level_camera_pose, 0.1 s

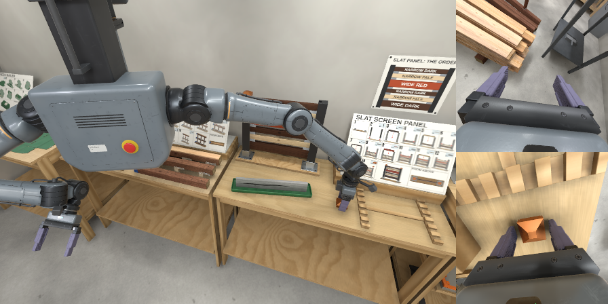R 492 825 724, 0 100 0, -34 0 -94, 66. L -625 709 446, -20 59 -79, -97 -22 8, 94. Base. Camera 840, -2 58 81, 100 4 0
R623706431500600500466500406066 L344677361480559421403478508094 B500500500

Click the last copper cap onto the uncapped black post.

R623706431500600500466500406037
